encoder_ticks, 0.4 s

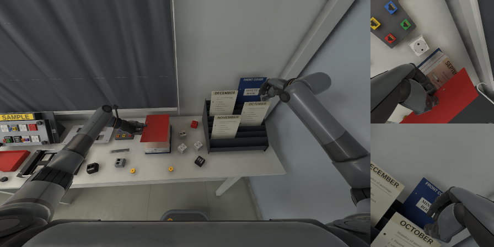R joints 15 60 -6 105 47 -55 22, 647 -407 321, 27 2 -96, 96 4 27, 15, tips 17 31 123, 25 63 124, 6 62 124, -14 63 121. L joints 25 42 -17 68 97 -78 88, 595 244 130, 6 -100 -4, -10 -4 99, 0, tips 17 -40 123, 24 -53 125, 6 -51 124, -13 -49 121. Torso joints 722. Base. Head 0 50. Camera 127 0 722, 64 0 -77, 0 -100 0
2218,2734,1976,3237,2581,1418,2297,15,17,31,123,25,63,124,6,62,124,-14,63,121,2329,2524,1853,2827,3154,1163,3045,0,17,-40,123,24,-53,125,6,-51,124,-13,-49,121,722,0,0,2048,2047,2622

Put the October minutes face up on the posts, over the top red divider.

2214,2733,1977,3240,2576,1423,2299,15,17,32,123,25,62,124,6,62,124,-14,62,120,2332,2510,1848,2799,3148,1173,3026,0,22,-70,107,22,-33,115,6,-45,120,-13,-45,119,722,0,0,2048,2046,2622
